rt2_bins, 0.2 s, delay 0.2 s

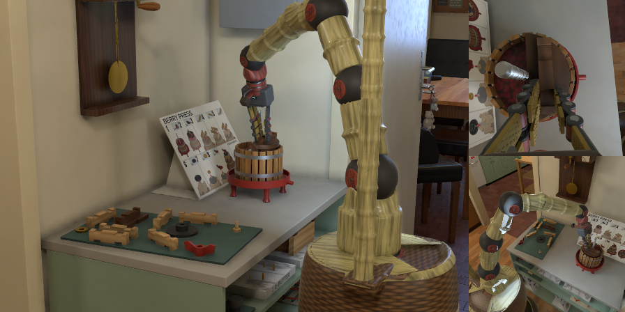R 556 -397 215, 3 -32 -95, -100 -3 -2, 20. Base. Camera -570 1663 715, 50 -83 -24, -86 -52 0

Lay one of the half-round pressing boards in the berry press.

0 129 128 128 128 128 128 255 128 128 128
